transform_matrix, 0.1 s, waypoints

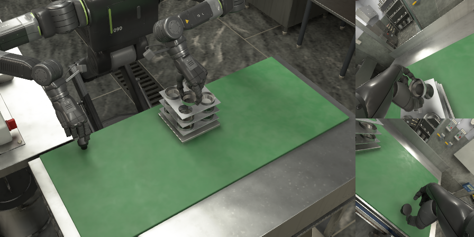R 406 -346 82, 0 1 -100, 99 13 0, 29, tips 15 17 124, 15 77 125, 6 44 75, -10 41 66, -21 39 60. L 531 -15 178, 0 1 -100, -97 -25 0, 33, tips 15 -13 124, 16 -79 125, 6 -45 64, -10 -42 58, -21 -41 52. Base. Camera 1326 -574 1079, -58 38 -72, 54 84 1
right matrix: -0.129 0.992 0.001 0.406 0.992 0.129 0.005 -0.346 0.005 0.002 -1.000 0.082; gripper: 0.029; thumb: 0.015 0.017 0.124; index: 0.015 0.077 0.125; middle: 0.006 0.044 0.075; ring: -0.010 0.041 0.066; little: -0.021 0.039 0.060
left matrix: 0.253 -0.968 0.000 0.531 -0.967 -0.253 0.009 -0.015 -0.009 -0.002 -1.000 0.178; gripper: 0.033; thumb: 0.015 -0.013 0.124; index: 0.016 -0.079 0.125; middle: 0.006 -0.045 0.064; ring: -0.010 -0.042 0.058; little: -0.021 -0.041 0.052
base: 0.000 0.000 0.000

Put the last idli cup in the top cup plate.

right matrix: -0.130 0.992 0.002 0.405 0.992 0.130 0.005 -0.346 0.004 0.003 -1.000 0.082; gripper: 0.028; middle: 0.006 0.043 0.074; little: -0.021 0.039 0.059
left matrix: 0.252 -0.968 -0.004 0.531 -0.968 -0.252 0.000 -0.025 -0.001 0.003 -1.000 0.169; gripper: 0.018; thumb: 0.015 -0.021 0.123; index: 0.016 -0.072 0.125; middle: 0.006 -0.044 0.064; little: -0.021 -0.040 0.053
base: 0.000 0.000 0.001
